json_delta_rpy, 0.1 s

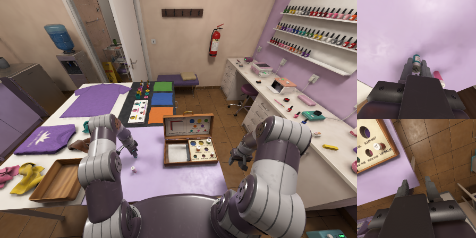R 319 -363 968, 0 -1 -100, -20 -98 1, 45. L 482 292 859, 0 -1 -100, -78 -63 1, 23. Base. Camera 24 -5 1661, 70 -4 -71, -6 -100 0

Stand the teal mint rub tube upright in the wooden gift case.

{"left": {"position": {"x": -1.1, "y": -3.8, "z": 11.9}, "grip": 0.19}}
